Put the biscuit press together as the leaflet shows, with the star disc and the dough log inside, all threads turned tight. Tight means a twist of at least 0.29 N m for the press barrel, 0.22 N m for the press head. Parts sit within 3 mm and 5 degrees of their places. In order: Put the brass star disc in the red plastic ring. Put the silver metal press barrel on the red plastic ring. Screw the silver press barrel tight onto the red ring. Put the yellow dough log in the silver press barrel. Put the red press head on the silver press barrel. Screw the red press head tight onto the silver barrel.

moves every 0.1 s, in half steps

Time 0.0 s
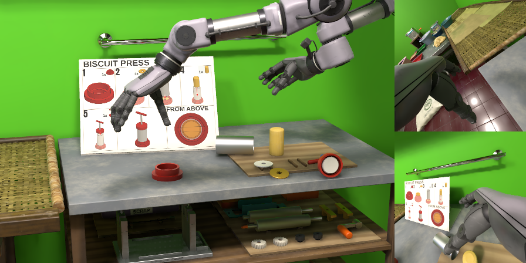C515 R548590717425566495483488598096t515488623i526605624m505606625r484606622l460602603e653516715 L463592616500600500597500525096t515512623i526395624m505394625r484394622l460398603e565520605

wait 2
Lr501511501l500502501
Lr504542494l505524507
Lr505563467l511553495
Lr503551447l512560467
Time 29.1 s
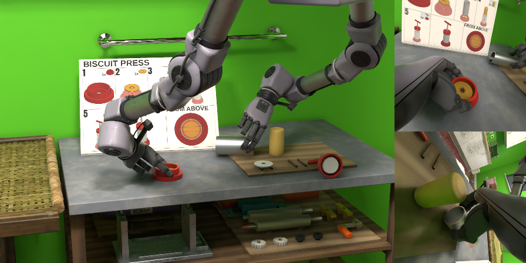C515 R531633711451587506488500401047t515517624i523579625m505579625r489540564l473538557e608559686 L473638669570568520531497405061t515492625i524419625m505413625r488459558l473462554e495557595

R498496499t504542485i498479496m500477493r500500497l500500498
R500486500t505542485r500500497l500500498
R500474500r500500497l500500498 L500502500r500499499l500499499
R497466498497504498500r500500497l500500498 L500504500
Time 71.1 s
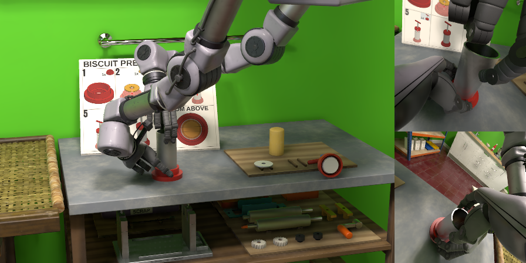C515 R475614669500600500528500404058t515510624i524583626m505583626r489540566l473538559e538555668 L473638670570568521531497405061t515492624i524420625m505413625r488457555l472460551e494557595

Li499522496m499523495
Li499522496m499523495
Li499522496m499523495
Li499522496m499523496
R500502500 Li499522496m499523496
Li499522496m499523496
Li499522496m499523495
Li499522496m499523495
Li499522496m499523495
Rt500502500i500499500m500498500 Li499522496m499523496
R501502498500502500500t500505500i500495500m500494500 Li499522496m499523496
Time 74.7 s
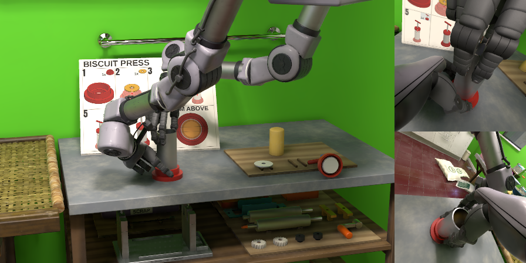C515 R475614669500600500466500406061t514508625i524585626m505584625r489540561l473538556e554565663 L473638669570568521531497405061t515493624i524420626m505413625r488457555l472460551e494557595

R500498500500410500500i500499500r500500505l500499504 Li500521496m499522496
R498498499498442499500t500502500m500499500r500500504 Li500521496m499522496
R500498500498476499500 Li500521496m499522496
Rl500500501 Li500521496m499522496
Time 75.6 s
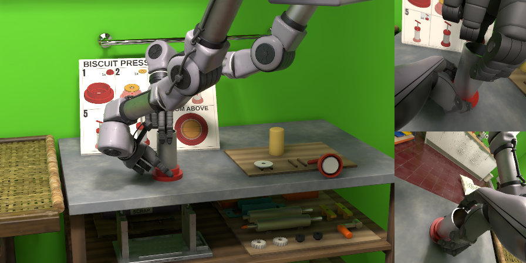C515 R475614669500600500499500400051t515514625i523580626m505579626r489540566l473537559e544559667 L473638669570568521531497405061t515493624i523420626m505413625r488457555l472460551e494557595

R501500498500510500500t500499500i499490500m500499500 Li500521496m499522496
R500500500502540501500t501511498i500497499m500496498r500500499l500500499 Li500521496m499522496
R502502501502572501500t503524495i499492498m500490496r500500497l500500498 Li500521496m499522496
R502502501500588500500t504534492i499488497m500486496l500500497 Li500521496m499522496
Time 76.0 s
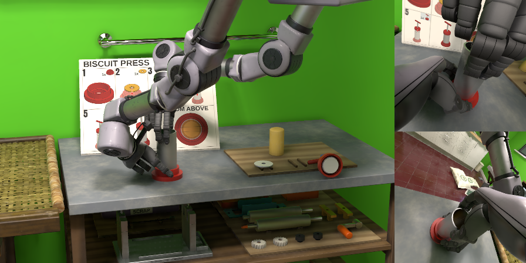C515 R475614669500600501473501404047t514515624i523577626m505577625r489540565l473537558e550563664 L473638670570568521530497405061t515492624i524420626m505413625r488457555l472460551e494557595

R501502498499586502500t504531492i499486497m500485496r500500497 Li500521496m499522496
R501500498499556502500t504532492i499483497m500482496r500500497l500500498 Li500521496m499522496
Rl500500498 Li500521496m499522496
R500500500500504500500m500482495r500500497l500500498 Li500521496m499523496
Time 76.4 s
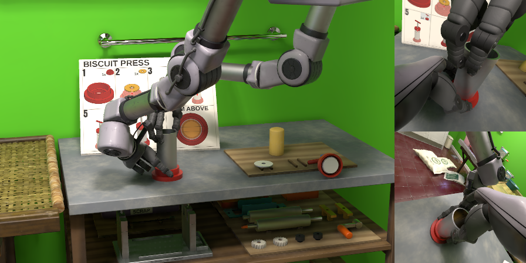C515 R475614669500600500436500423046t514516624i523577625m505577626r489540561l473537556e560567660 L473638669570568521531497405061t515492624i524420626m505413625r488457555l472460551e494557595

Li500521496m499523496
R500500500500504500500r500501497l500501498 Li500521496m499523496
R500502500500524500500 Li500521496m499523496
R501502498500544500500 Li500521496m499522496
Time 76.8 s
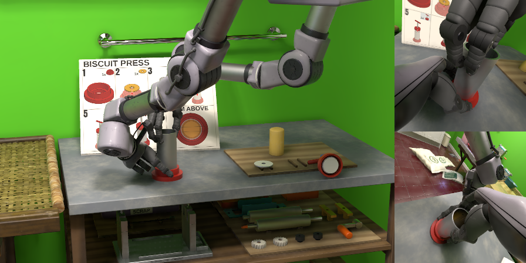C515 R475614669500600500431500428046t514516624i523576625m505577625r488541558l473538553e562568659 L473638670570568521530497405061t515492624i524420626m505413625r488457555l472460551e494557595

R503502499500554500500m500483495r500501499l500501498 Li500521496m499522496
R503502499500554500500 Li500521496m499522496
R503500499500534500500 Li500521496m498523496
R503500499500514500500r500501499l500501499 Li500521496m498522496
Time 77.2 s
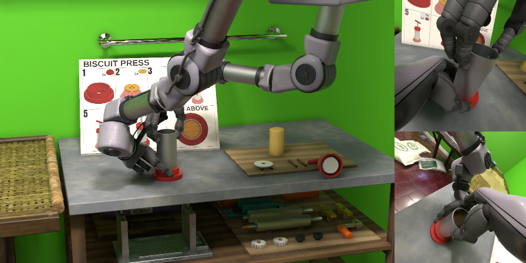C515 R475614669500600500411500455046t514516624i523576626m505577625r488542557l472539551e568570653 L473638669570568521531497405061t515492624i524420626m505413625r488457555l472460551e494557595

Li500521496m498523496
Li500521496m498522496
R500502500500504500500 Li500521496m498523496
R500502500500530500500 Li500521496m498522496
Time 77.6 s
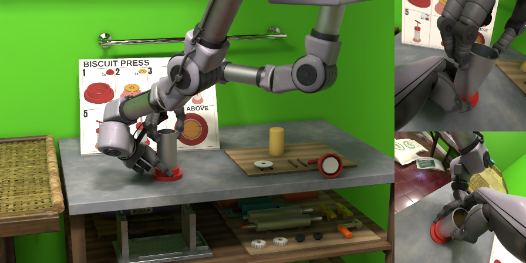C515 R475614669500600500410500457046t514516624i523577626m505577625r488543556l472540551e568570652 L473638670570568521531497405061t515492624i524420626m505413625r488457555l472460551e494557595

R503502499500554500500t505533492 Li500521496m498522496
R503500499500544500500 Li500521496m498522496
Li500521496m498523496
Li500521496m498523496
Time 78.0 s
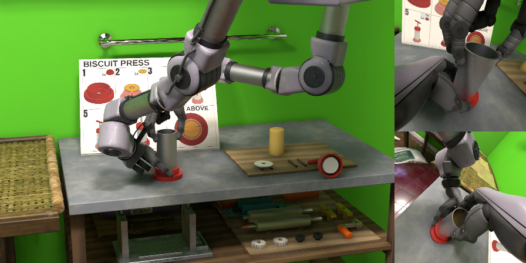C515 R475614669500600499402500482046t515516624i523577626m505577626r488543556l472540551e572570646 L473638670570568521531497405061t515492624i524420626m505413625r488457555l472460551e494557595

Li500521496m498523496
Rt503525495i499487498m500487497 Li500521496m498523496
Rt501508499i500496499m500495499 Li500521496m498523496
R503502499500492500500t500499500i500501500m500501500 Li500521496m498523496
R503502499501460498500 Li500521496m498523496
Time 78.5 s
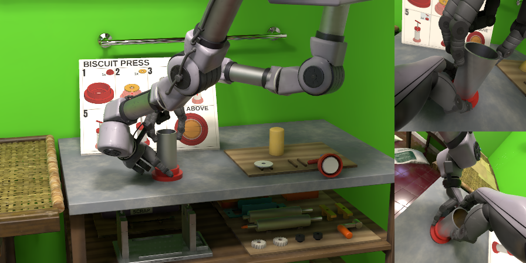C515 R475614669500600500403500477049t515515625i523579626m505579626r488543556l472540551e572570647 L473638670570568521531497405061t515492624i524420626m505413625r488457555l472460551e494557595

R501502498501426498500t500499500 Li500521496m498523495
R500500500500406500500t500499500i500501500m500499500 Li500521496m498523495
R502498501499404502500t500497500i500503500m500502500 Li500521496m498522495
R500498500499402502500t500494500i501506500m500506500r500499503l500499502 Li500521496m498523496
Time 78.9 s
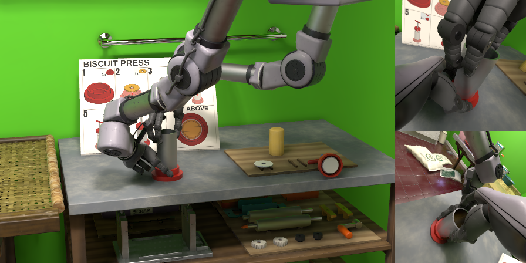C515 R475614669499600501437500423053t515513625i524581626m505581626r488543556l472540551e562568658 L473638670570568521531497405061t515493624i524420626m505413625r488457555l472460551e494557595

R500500500498404499500t500495500i500504500r500498506l501498505 Li500521496m498522496
R498498499498404499500t500498500m500503500r500497507l501498506 Li500521496m498522496
R500498500500412500500m500499500r500499506l500499505 Li500521496m498522496
R500498500500444500500t500501500r500500504l500500504 Li500521496m498522496
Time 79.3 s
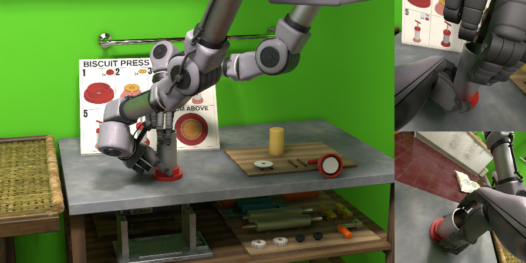C515 R475614669499600500496500400060t515509625i524584626m505584626r489540564l473538557e547561666 L473638670570568521531497405061t515492624i524420626m505413625r488457555l472460551e494557595

R500498500499476497500 Li500521496m498522496
Rt500501500i500499500r500500502 Li500521496m498522496
Li500521496m498522496
Rt500501500m500498500 Li500521496m498523496
R500500500500502500500t500504500i500496500m500494500 Li500521496m498522496
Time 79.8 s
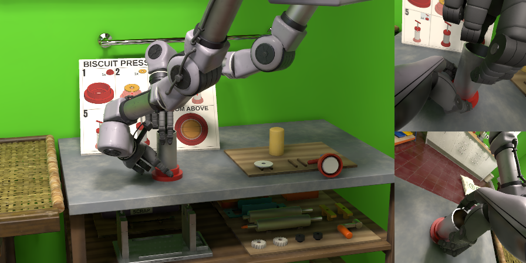C515 R475614669500600500501500400058t515510625i524583626m505583626r489540566l473538559e544559667 L473638670570568521531497405061t515492624i524420626m505413625r488457555l472460551e494557595

R498502499500504500500t500508500i499493500m500491500 Li500521496m498522496
R500502500500504500500t500510500i499490500m500489500 Li500521496m498522495
R501502498500508500500t500499500i499490500m500499500 Li500521496m498522496
R500502500500530500500t501511499i500497499m500494498r500500499l500500499 Li500521496m498523496
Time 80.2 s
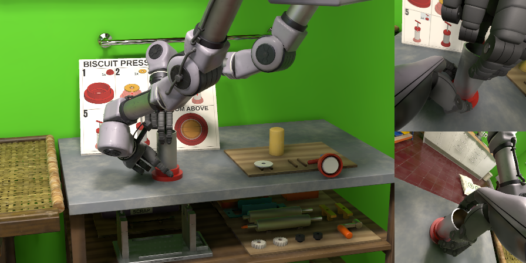C515 R475614669500600500497500400049t515513625i523576626m505577627r489540566l473538559e545560667 L473638670570568521531497405061t515492624i524420626m505413625r488457555l472460551e494557595

R500502500502554501500t502524496i500493498m500489496r500500497l500500497 Li500521496m498522496
R502502501500568500500t503534492i499488497m500485495 Li500521496m498523495
R501502498500564500500r500500497 Li500521496m498522495
R501500498500540500500t504533491i499484497m500481494r500500497l500500498 Li500521496m498523496
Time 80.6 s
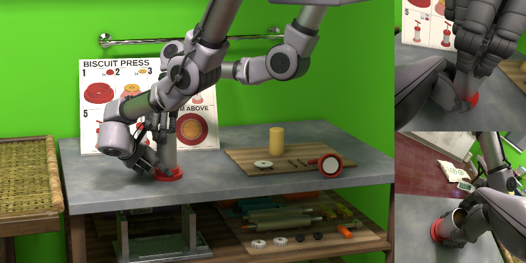C515 R475614669500600500456500410046t514516624i523576625m505577626r489540563l473538556e554565663 L473638670570568521531497405061t515492624i524420626m505413625r488457555l472460551e494557595

Rl500500498 Li500521496m498522496
R500500500499504502500r500500497l500500498 Li500521496m498523496
Rt506533491r500500497l500501498 Li500521496m498523495
R500500500500500500500 Li500521496m498523495
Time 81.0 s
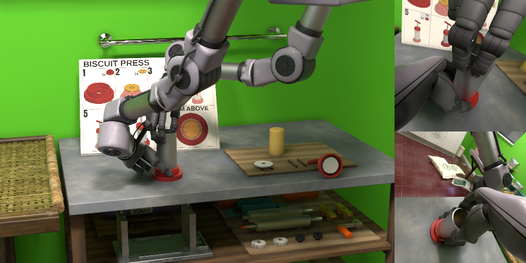C515 R475614669500600500450500413046t513516624i523576625m505577626r489540559l473538554e556566662 L473638670570568520530497405061t515492624i524420626m505413625r488457555l472460551e494557595

R500500500500504500500r500501497l500501498 Li500521496m498523495
R500500500500524500500 Li500521496m498523496
R501502498500544500500 Li500521496m498523495
R501502498500556500500r500501499l500501499 Li500521496m498523495
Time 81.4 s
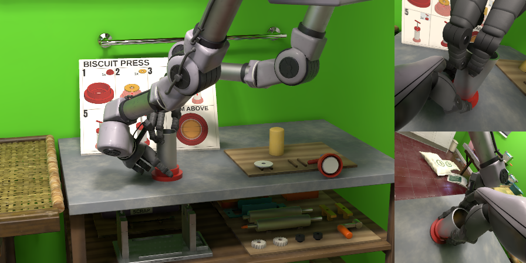C515 R475614669500600500438500422046t513516624i523576625m505577626r488541557l473539552e560567660 L473638670570568520530497405061t515492624i524420626m505413625r488457555l472460551e494557595

R500500500500556500500 Li500521496m498523495
R500500500500538500500t509533492r500502499l500501499 Li500521496m498523495
Rt512532492 Lt505456489i500522496m498523495
Lt506456489i500522496m498524495
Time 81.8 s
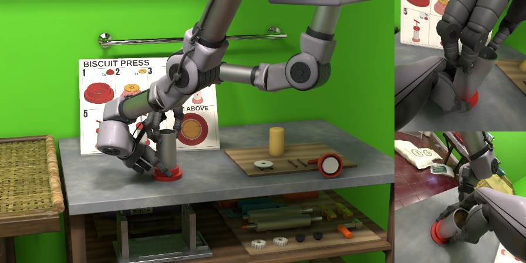C515 R475614669500600499420500440045t509516624i523575625m505577626r488543555l472540551e565569656 L473637670571568519529496404061t513492624i524419626m505412625r488457555l472460551e494557596

R501500503t514533492 Li500522496m498524495
Rt511525495i499488498m500485496 Lt505466494i500516498m499518497
Rt504509499i500496499m500495499 Lt501488500i500506500m499506500
R501496503503502499500t499500500i500501500m500501500 L502504497500494500500t500501500i500500499m500501500
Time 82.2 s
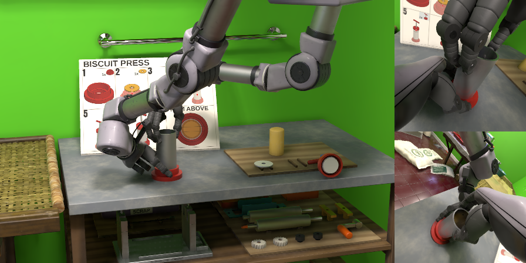C515 R475614669500600499420500440046t510515624i523576625m505577626r488543555l472540551e565569656 L473637669571568519529496404062t513492624i524419626m505412626r488457555l472460551e493557596

R501482503t499499500 L502504497500492500500i500499500m500500499
R502466501498502499500 L501502498t500501500m500499500
R504450508487504498500t500499500i500499500m500501500 L498492499500500500500
R516444520478504497500t500497500i500502500m500503500 L498482499501502498500t499502500i500498500m500498501
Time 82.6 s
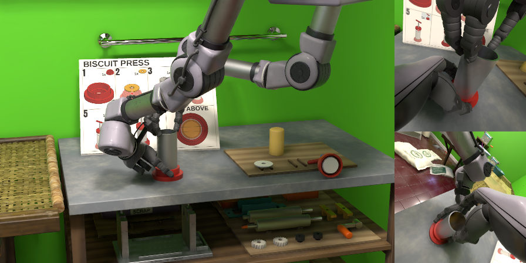C515 R475608669501600496419498441050t509514624i523578625m505579626r488543555l472540551e565569657 L473637669570568521531496405066t514495624i524417626m505410626r488457555l472460551e496558594

R538458540471504493500t502494500i501506500m500506500r500499503l500499502 L494474498506496487500t500506500i501494500m500494500r500501503l500501502
R561478553466504490500t504493500i501509500m500508500r500499505l500499504 L492474494512490474500t501509499i501490499m500491499r500503506l501502505
R575498564466506490500t505496500i501505500m500504499r500499505l500499504 L493476493515486469500t502509499i501489499m500490499r500502507l501502506
R582510569469506489500t504499500r500499505l500499505 L499474497517482468500t501505500i501492500m500492500r500502506l500501505
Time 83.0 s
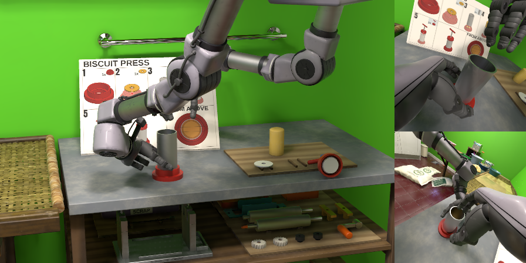C515 R486602678505597475417490445064t512507624i524585625m505586626r488542560l473539554e572567672 L472631669578556529536498407083t514503624i525407625m505401625r489459561l473462555e494559591

R588518570470506487500r500499505l500499504 L506476499517482468500m500496500r500500505l500500504
R589520569470506487500t501501500r500499504l500499504 L505478496518482469500t500499501m500500499r500500503l500500502
R587520568473506487500r500499503 L504478493518480469500m500502500
R586520566474506488500 L506480492518480469500m500503500r500500501
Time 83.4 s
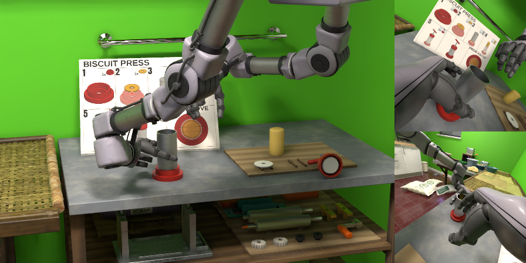C515 R505605692512588454414486452063t515508624i524585625m505586625r489541565l473538559e584563685 L473625669583533546548500412088t515504624i525403626m505398625r489460565l473462559e494561586

R587520565476506489500 L506486492517484475500
R587518565478508490500 L502488497511490483500m500503500
R588516563478508490500 L499492497507494490500
R593518562476510489500 Lm500502500
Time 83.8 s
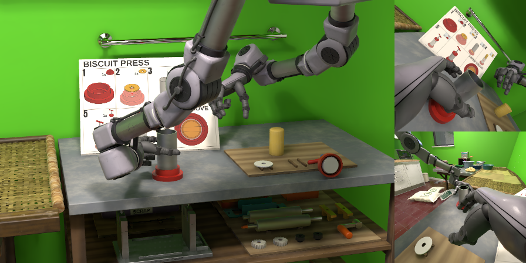C515 R523608705514578439410485459063t515508624i524585625m505586625r489540566l473538559e591558694 L473622668582518555556500417086t515504625i525403626m505402625r489460566l473462559e494562583

R593516559476510489500
R589512557478510490500
R590510555478512490500 L499500502
R591510551478512490500 Ll500500501
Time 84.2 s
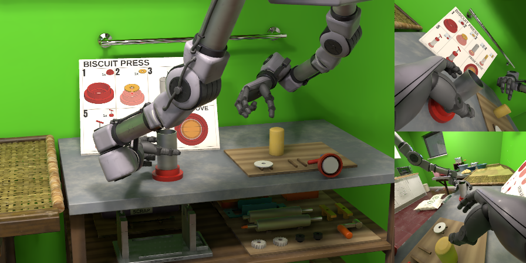C515 R542610716513565425406485470063t515508624i524585625m505586625r489540566l473538559e594553702 L473622668582517555556500417086t515504625i525403626m505402625r489460566l473462559e494562583

R566514527484510492500
R537516503492504494500
R513514492497500498500
hold
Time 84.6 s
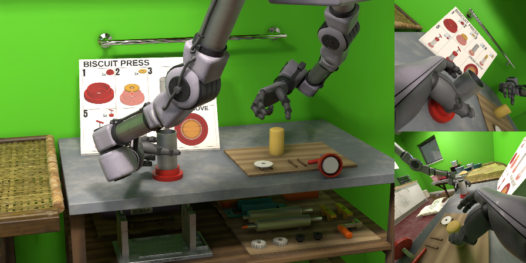C515 R552613719512558419404486476063t515508624i524585625m505586625r489540566l473538559e593550705 L473622668582517555556500417086t515504625i525403626m505402625r489460566l473462560e494562583

hold
hold
R499514483t500503500i500499500m500498500 Lt500499500i500501500m500502500
R499528468498500499500t500502500m500499500 Lt500495500i500504500m500505500
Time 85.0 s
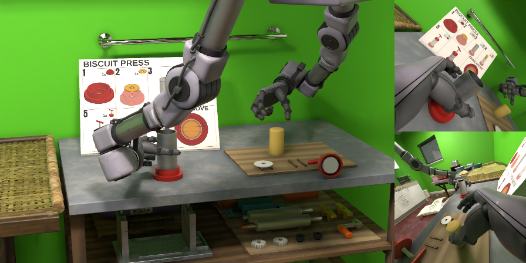C515 R552614718512558420404486475062t515509624i524585625m505585625r489540566l473538559e593551704 L473622668582517555556500417085t515504625i525403626m505403625r489460566l473462560e493562583

R500536464t501512500i500494500m500495500r500500499l500500499 Lt500492500i499508500m500509500
R501532469t500501500i500499500m500499500r500500501l500499500 Lt500490500i499510500m500510500
R503524478t500505500i500497500m500497500r500499500 Lt500490500i499510500m500511500
R504516483t500496500i500501500m500499500r500500501l500500501 Lt500489500i499510500m500511500
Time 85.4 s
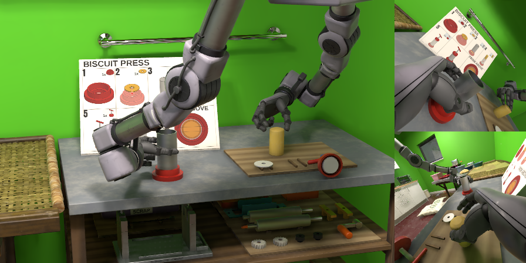C515 R552620712512557419404486476053t515514624i524582625m505582625r489540566l473537559e593554700 L473622668582517555556500417064t515493625i524414626m505414625r489460566l473462560e494562583

Ri500499500m500499500 Lt500490500i499511500m500511500
Lt500490500i499511500m500511500
Rt500499500 Lt500502500m500499500
Lt501486498i500506499m500506498r500500499l500500499
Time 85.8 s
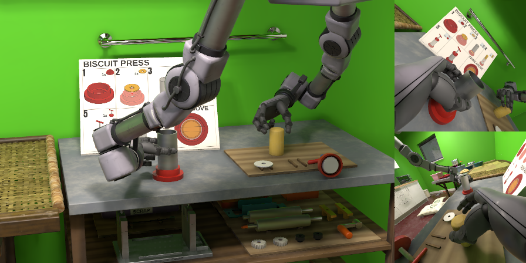C515 R552621711512558419404486476055t515512624i524581625m505582625r489540566l473538560e593554700 L473622668582517555556500417050t515488625i523423626m505422626r489460566l473462560e493562583

L501500498t503468493i499512497m500513496r500500497l500500497
Rt500503500i500498500m500498500 Lt504456486i499518495m500519493
Rt500506500i499494500m500494500 Lt504458487i499519495m500519494r500500497
Rt500509500i499491500m500491500 Lt504457486i498523495m500523493r500500497l500500498
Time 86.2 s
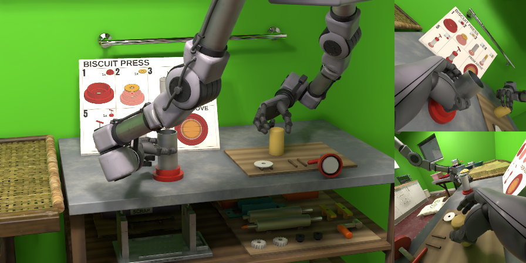C515 R553621711512558419404486476050t515514624i523579626m505579625r489540566l473538560e593554700 L474622668582517555556500417047t515485624i523423625m505423625r489460563l473462557e494562583

Rt500511500i499489500m500490500 Ll500500498
Rt500511500m500489500 Lr500500497l500500498
Ri499494500m500495500 Lm500522493l500500498
Rt500504500i500496500m500495500 Lr500499497l500499498
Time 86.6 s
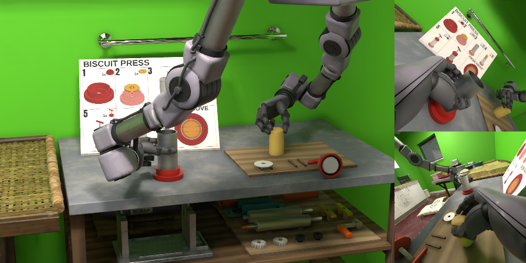C515 R553621711512558419404486476030t515524625i522569626m505570626r489540566l473538560e593554700 L473622668582517555556500417047t514485625i523424626m505423625r489460560l473462555e494562583

Rt500502499i500498499m500498499
Rt501507499i500496499m500495499r500500499l500500499 Lt505456485r500499498l500499498
Rt501512498i500494499m500493498r500500497l500500497
R500498500t501514497i499493499m500492498 Lr500499498l500499498
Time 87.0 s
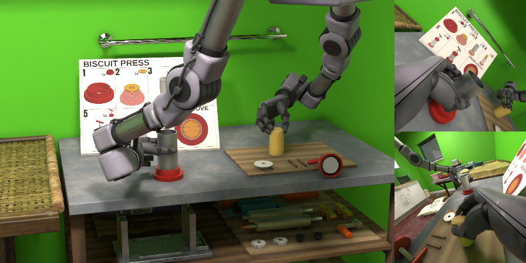C515 R553621711512558419404486476026t515526625i522566625m505568626r489540565l473538559e593554700 L473622668582517555556500417047t515485625i523424626m505423625r488458557l473461552e494562583

R500488500r500500497l500500497
R497476501t501511497i500495499m500493498r500500497l500500498
R491462499l500500498
R475456491t501508498i500497499m500495498r500500497l500500498
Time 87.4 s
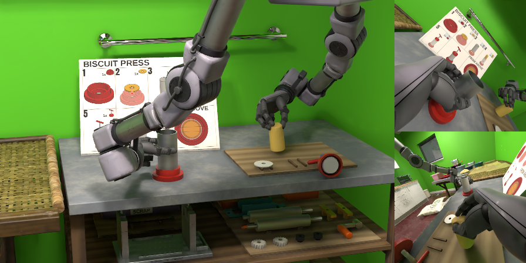C515 R552617711512558419404486475020t515529624i522562625m505566625r489540561l473538556e598554698 L473622668582517555556500417047t515485625i523424626m505423625r488458556l472460551e494562583

R446456476t500506499m500496499r500500497l500500498
R418460465t500504499i500499500l500501498
R405462459t500503499m500497499r500501498
R405464459499502502500t501503499m500497499r500501500l500501500
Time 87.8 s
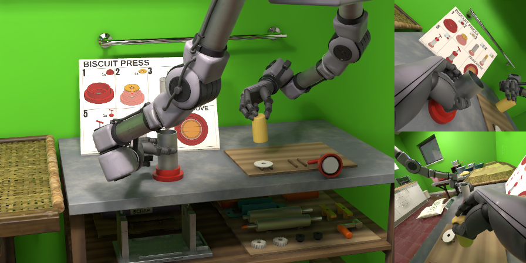C515 R537608704513558419404486475022t515527624i522563625m505566626r488541558l473538553e598557694 L473622668582517555556500417047t515485625i523424626m505423625r488458556l472460551e494562583

R409462456499504502500t501503500i500499500r500501502l500500501
R410460452i500501500r500500503l500500502
R414462452499504502500t500504500r500499503l500500503
R411462453499506502500t500504499r500499503
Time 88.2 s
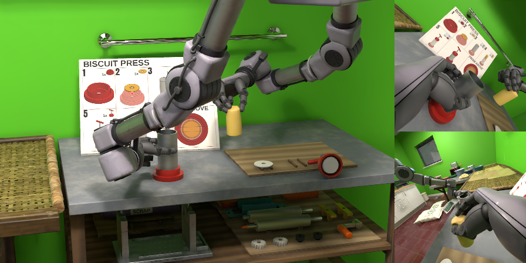C515 R518600694511558419404486477024t515525625i522563625m505566626r489541561l473539555e591561689 L473622668582517555556500417047t515485625i523424626m505423625r488458556l472460551e494562583

R411462453500506500500m500497499l500499502
R413460450500506500500r500500502
R413460447500508500500l500499501
R414462448500510500500
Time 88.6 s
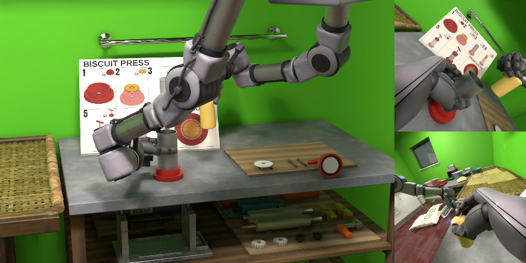C515 R500592684507558419403486481025t515525625i522563625m505566626r489540564l473538557e582564683 L473622668582517555556500417047t515485625i523424626m505423625r488458556l472460551e494562583

R412470451499510502500t501505499i500499500
R411474450499510502500t501506499m500496499r500500499
R411474446499512502500i500498500l500501499
R421478450500514500500i500499500r500500498
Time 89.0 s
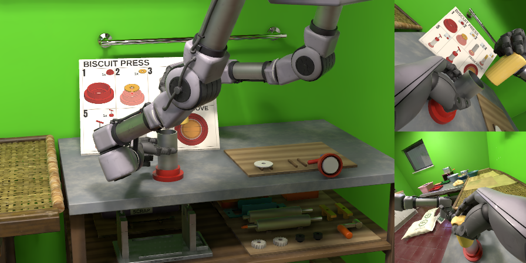C515 R481586673501557418402485488024t515526625i522563625m505566626r489540563l473538557e570566675 L473622668582517555556500417047t515485625i523424626m505423625r488458556l472460551e494562583

R453502469t500505499m500497499
R485518490t500504499
R500516500r500500501
R502506501502502501500
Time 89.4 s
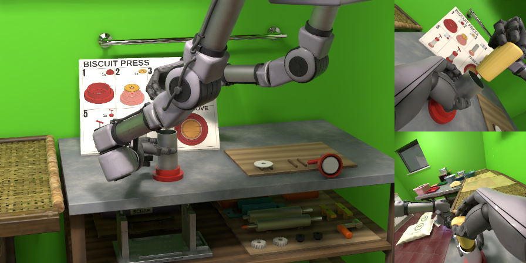C515 R475588669498557418401486492024t514526625i522563625m505566626r489540562l473538556e566566672 L473622668582517555556500417047t515485625i523424626m505423625r488458556l472460551e494562583

Ri500501500l500499501
Rt501504500r500500501
Rr500500501
Rl500500501
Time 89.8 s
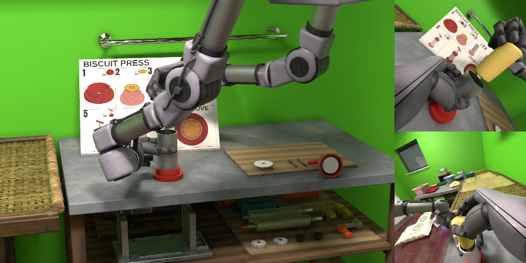C515 R475588669497558418401485493025t515525625i522563625m505566626r489540563l473538557e567566671 L473622668582517555556500417047t515485625i523424626m505423625r488458556l472460551e494562583

Rr500500501
Ri500499500
hold
hold
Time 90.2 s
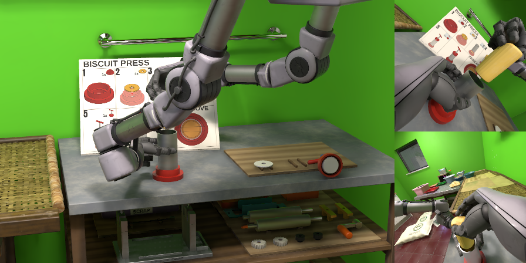C515 R475588669497558418401485493024t515525625i522563625m505566626r489540564l473538558e567566671 L473622668582517555556500417047t515485625i523424626m505423625r488458556l472460551e494562583

R501504498497500505500 L500502500
R501508498494500513500 L500504500
R501512498
R501512498
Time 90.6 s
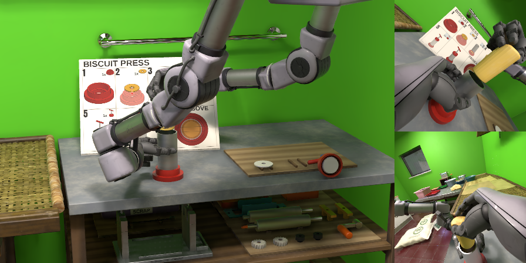C515 R475589669494555417402480493024t515525625i522563625m505566626r489540564l473538558e567567671 L473622668582517555556500417047t515485625i523424626m505423625r488458556l472460551e493562583

R500516500
R500524500
R500534500
R500540500
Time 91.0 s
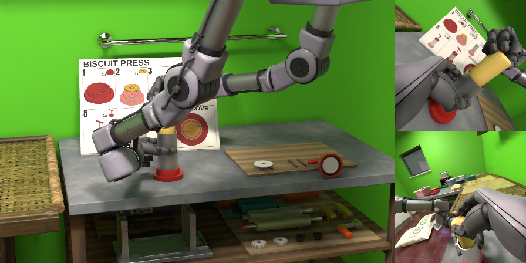C515 R475594669494555417402480493024t515525625i522563625m505566626r489540564l473538558e567567670 L473622668582517555556501417047t515485625i523424626m505423625r488458556l472460551e493562583

R500546500
R500550500
R500542500
R499528502
